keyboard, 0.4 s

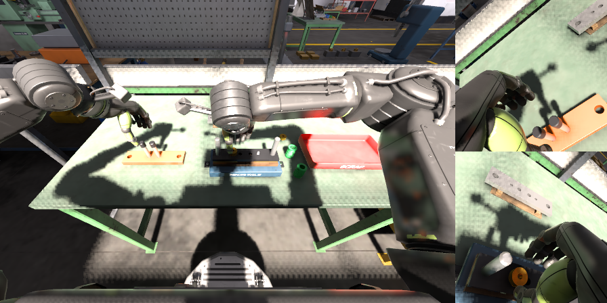R 15 333 333, 0 100 0, 24 0 97, 40, tips 15 19 124, 21 74 125, 4 75 125, -13 75 121, -27 77 109. L -266 312 359, 7 100 0, -5 0 -100, 66, tips 15 -6 124, 21 -87 126, 4 -87 125, -12 -88 122, -28 -89 109. Base. Head 0 48. Camera 440, 0 74 67, 100 0 0

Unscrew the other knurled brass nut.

R> d1 f25 s1 k1 x2 index 0 -1 0 middle 0 -1 0 ring 0 -1 0 little 0 -1 0
